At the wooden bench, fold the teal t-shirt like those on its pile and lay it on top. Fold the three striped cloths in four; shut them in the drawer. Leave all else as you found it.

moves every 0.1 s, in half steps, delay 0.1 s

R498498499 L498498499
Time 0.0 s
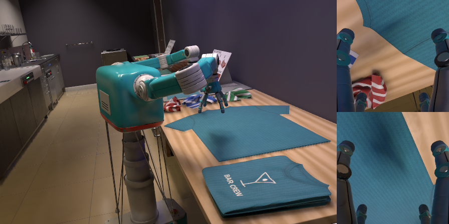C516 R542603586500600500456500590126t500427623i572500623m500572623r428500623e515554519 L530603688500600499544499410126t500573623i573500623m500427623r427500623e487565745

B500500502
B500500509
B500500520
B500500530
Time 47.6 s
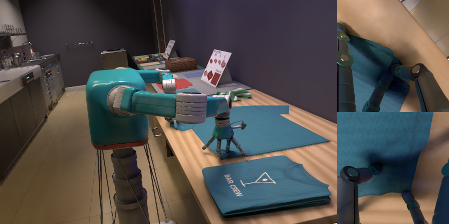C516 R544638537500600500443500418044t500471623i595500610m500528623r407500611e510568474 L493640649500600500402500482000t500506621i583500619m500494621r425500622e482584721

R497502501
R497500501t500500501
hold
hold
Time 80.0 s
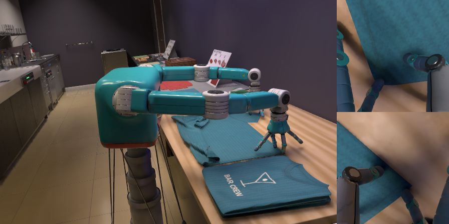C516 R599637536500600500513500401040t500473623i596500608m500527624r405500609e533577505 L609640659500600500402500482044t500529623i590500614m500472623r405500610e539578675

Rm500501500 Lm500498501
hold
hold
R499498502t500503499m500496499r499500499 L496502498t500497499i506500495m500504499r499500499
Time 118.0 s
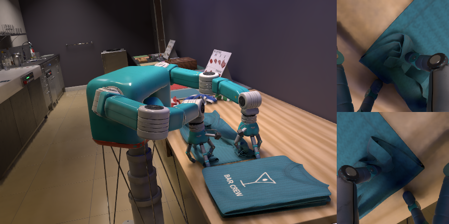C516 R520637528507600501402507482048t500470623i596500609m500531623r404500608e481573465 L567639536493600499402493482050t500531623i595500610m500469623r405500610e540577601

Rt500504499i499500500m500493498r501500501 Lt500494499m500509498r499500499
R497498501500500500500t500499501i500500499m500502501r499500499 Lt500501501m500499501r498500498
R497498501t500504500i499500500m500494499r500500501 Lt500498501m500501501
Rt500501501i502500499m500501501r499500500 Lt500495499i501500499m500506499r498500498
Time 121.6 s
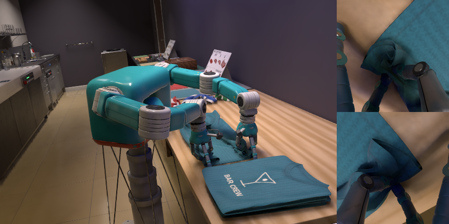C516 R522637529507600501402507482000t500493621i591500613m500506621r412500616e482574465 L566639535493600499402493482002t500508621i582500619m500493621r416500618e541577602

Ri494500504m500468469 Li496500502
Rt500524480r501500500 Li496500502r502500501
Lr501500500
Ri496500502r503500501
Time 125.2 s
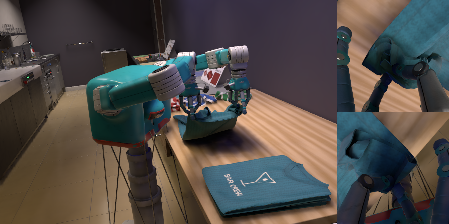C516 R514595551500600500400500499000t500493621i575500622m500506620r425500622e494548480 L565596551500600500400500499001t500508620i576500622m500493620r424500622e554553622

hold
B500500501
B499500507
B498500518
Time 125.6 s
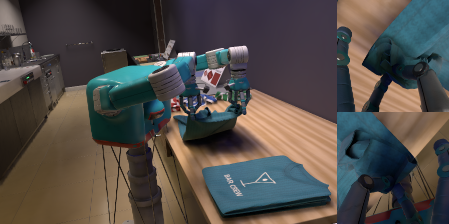C516 R514595550500600500400500499000t500493621i575500622m500506620r425500622e494548480 L565597551500600500400500499001t500508620i576500622m500493620r424500622e554553622

B497500532
L498496504 B495501542
R499498502 B494502551
L499498502 B494504559
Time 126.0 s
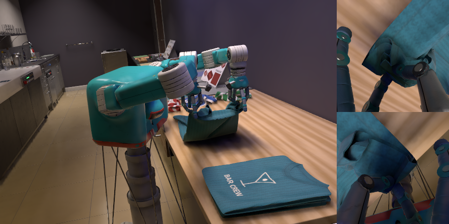C516 R516595557500600500401500490000t500493621i575500622m500506620r425500622e501548484 L567596562500600500401500489001t500508620i576500622m500493620r424500622e550553630

R502498501 L501498503 B493506567
B492507574
R499498502 B491510581
R499498502 B491512585
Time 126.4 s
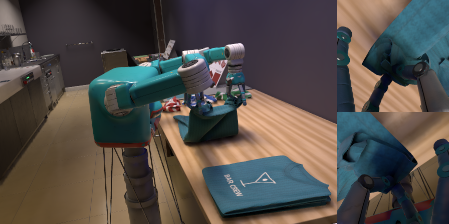C516 R519595569500600500404500471000t500493621i575500622m500506620r425500622e517548494 L568596584500600500404500471001t500508620i576500622m500493620r424500622e539553646

L499498502 B491515587
B490517584
Rt500523481 B489521579
B489524575
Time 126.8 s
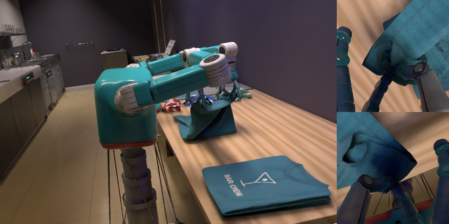C516 R521595584500600500413500451000t500493621i575500622m500506620r425500622e536548511 L565597609500600500413500450001t500508620i576500622m500493620r424500622e523553665

B490526573
B491528567
B493531557
L499496497 B495533548
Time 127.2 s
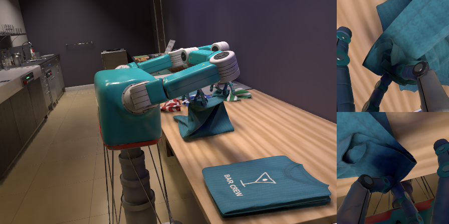C516 R520595594500600500421500438000t500493621i575500622m500506620r425500622e547548526 L560597625500600500421500438001t500508620i576500622m500493620r424500622e508553675

B497535534
B499536522
hold
L496496498
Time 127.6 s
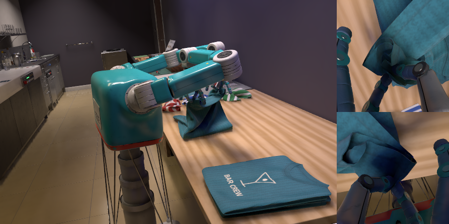C516 R519595599500600500426500432000t500493621i575500622m500505620r425500622e550548533 L556597633500600500426500432001t500508620i576500622m500493620r424500622e500553678

hold
R498498499
hold
hold
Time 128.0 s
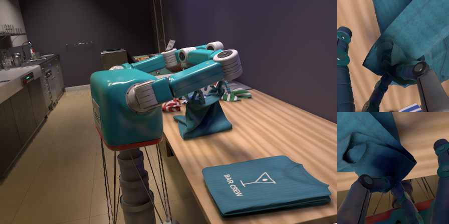C516 R518595600500600500427500431000t500493621i575500622m500505620r425500622e551548534 L555597635500600500428500431001t500508620i576500622m500493620r424500622e498553679

hold
hold
B500500500
hold
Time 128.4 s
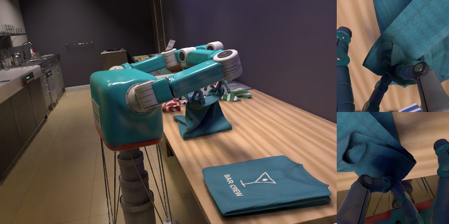C516 R518595600500600500428500431000t500493621i575500622m500505620r425500622e551548535 L555596635500600500428500431001t500508620i576500622m500493620r424500622e498553679

hold
R503498495500502500500 L503498490500502500500
R504500493 L506500489
L496494495
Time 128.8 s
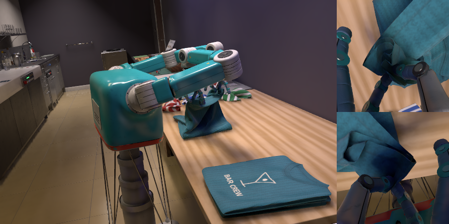C516 R518596599499600500427500432000t500493621i575500622m500505620r425500622e551548535 L555597634500600500427500431001t500508620i576500622m500493620r424500622e497553679

R494494503 L493494505
R500498504500498500500 L498498508
hold
L497496501500498500500
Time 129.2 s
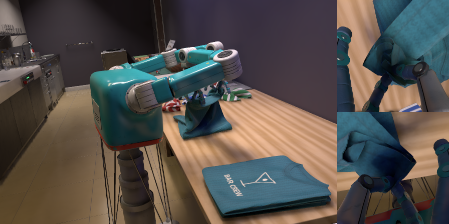C516 R518595600500600500427500431000t500493621i575500622m500505620r425500622e551548534 L555597635500600500427500431001t500508620i576500622m500493620r424500622e498553679

hold
hold
hold
R497496501 L497498501
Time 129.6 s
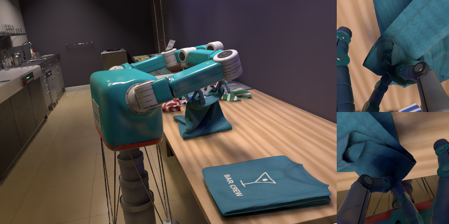C516 R518595600500600500427500431000t500493621i575500622m500505620r425500622e551548534 L555596635500600500428500431001t500508620i576500622m500493620r424500622e498553679

hold
R495498504 L499498502500502500500
R493500512502504501500 L501500503500504500500
R492504523502508501500 L499504506502508501500
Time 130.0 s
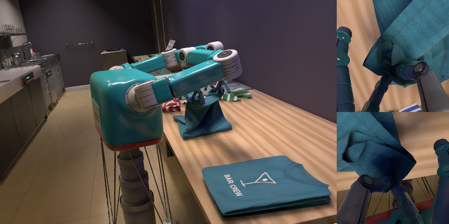C516 R518595600500600500427500431000t500493621i575500622m500505620r425500622e551548535 L555596635500600500427500431001t500508620i576500622m500493620r424500622e498553679

R489506533502512501500 L497506510502512501500
R486506540504514500500 L497508510502514501500
R484508543506516501500 L498510512503514499500
R484512543505516503500 L500512513503514499500
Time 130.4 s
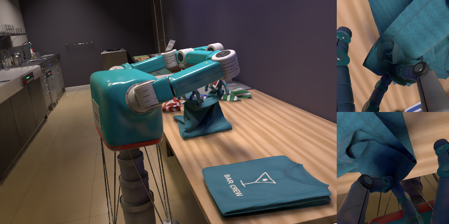C516 R515597608499600503421501439000t500493621i575500622m500505620r425500622e550549541 L555599637499600502421500439001t500508620i576500622m500493620r424500622e498554680

R484512543504514502500 L499512515502516501500
R487512543504514500500 L499514515502516501500
R487514543506516501500 L497514514502516501500
R487516543506516501500 L497516514502516501500
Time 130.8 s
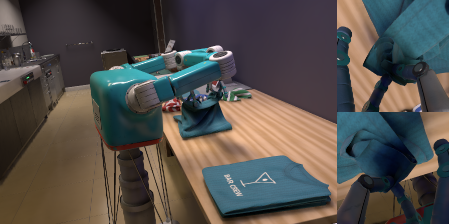C516 R512601618498600506415502448000t500493621i575500622m500505620r425500622e549550550 L555602641499600503414501448001t500508620i576500622m500493620r424500622e497556682

R487516543504516502500 L498516517502516501500
R487516543504516502500 L497516519502516501500
R487518541505516503500 L497516519502516501500
R487518541506516501500 L498518517502516501500
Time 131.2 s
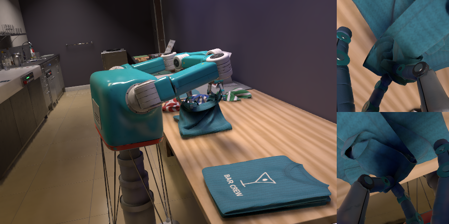C516 R510605627498600509409502459000t500493621i575500622m500505620r425500622e546552557 L554607644499600504409501459001t500508620i576500622m500493620r424500622e497558685

R487520541506514501500 L500520518502514501500
R487520541505512503500 L498520521502512501500
R488522539505512503500 L498520521502510501500
R488522539505510503500 L498522521503510499500
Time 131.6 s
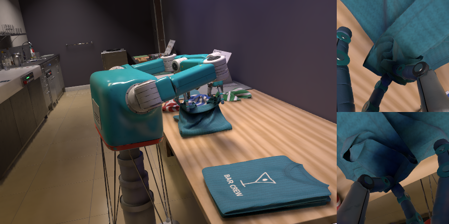C516 R507610637497599514405501469000t500493621i575500622m500505620r425500622e544555564 L554612649498600506405500469001t500508620i576500622m500493620r424500622e496560688

R489524537505510503500 L496524520503510499500
R492526537505510503500 L496526520502512501500
R492528537505510503500 L498526521502512501500
R490528536505510503500 L499526524502510501500
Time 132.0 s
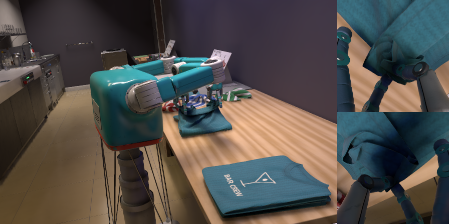C516 R505616645496598517403500476000t500493621i575500622m500505620r425500622e541559570 L554618654499600508403500477001t500508620i576500622m500493620r424500622e495563691

R489528535506510501500 L499526524502508501500
R489528533506510501500 L498526521502510501500
R493526530505510503500 L496524520502510501500
R494522524504508502500 L497520519502508501500
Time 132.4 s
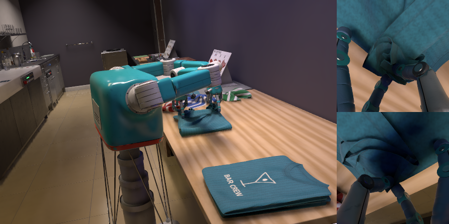C516 R503623653496598522401499483000t500493621i575500622m500505620r425500622e538564575 L554624659498600509401500484001t500507620i576500622m500493620r424500622e494567693

R495516518502504501500 L497514514502504501500
R496508512502502501500 L498508508502502501500
hold
hold
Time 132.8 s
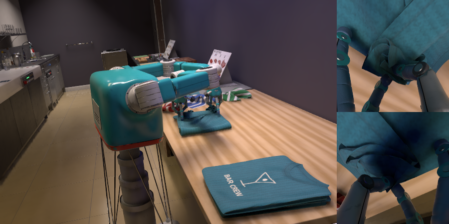C516 R503626657495597523401498487000t500493621i575500622m500505620r425500622e536567578 L553627662498599510401499487001t500507620i576500622m500493620r424500622e493568695

hold
R498498499
hold
hold
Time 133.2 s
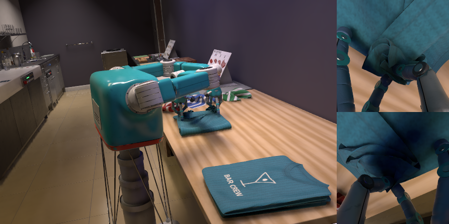C516 R503626656495597523401499487000t500493621i575500622m500505620r425500622e536567578 L553627662498599510401499487001t500507620i576500622m500493620r424500622e493568695

Rt500520484i502500499m500472475r498500499 Lt500481485i502500499m500529474r498500499
Rt500504495i509500495m500490491r490500494 Lt500496495i510500495m500511490r491500496
Rt500485501i514500492m500515501r485500491 Lt500515502i515500491m500487501r484500491
Rt500478502i516500490m500524503r485500491 Lt500521503i515500490m500477503r485500491
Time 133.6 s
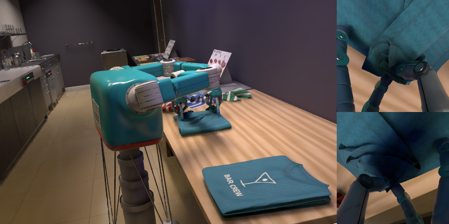C516 R503626656495597523401499487000t500492621i578500621m500505620r423500621e536567578 L553627662498599510401499487002t500508620i578500621m500493620r422500621e493568695

Rt500476503i514500491m500528504r489500492 Lt500523503i512500491m500474504r487500490
Rt500488502m500517503r492500494 Lt500512502m500483503r493500494
Rm500506501 Lt500503501m500494501
Rt500501500r496500497 Lt500499500i502500498r497500497
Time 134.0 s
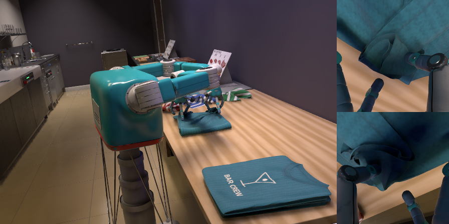C516 R503626656495597523401499487048t500469623i595500609m500530623r406500610e536567578 L553627662498599510401499487048t500531623i595500610m500470623r406500611e493568695

Ri502500498
Lr498500498
hold
hold
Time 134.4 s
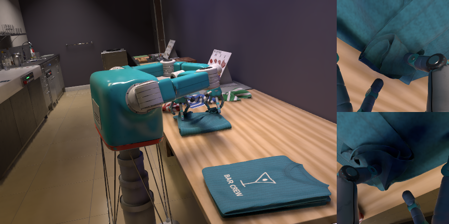C516 R503626656495597523401499487046t500470623i595500610m500530623r403500608e536567578 L553627662498599510401499487047t500530623i596500609m500470623r407500611e493568695

Lr498500498
hold
Lr498500498
Lr498500498
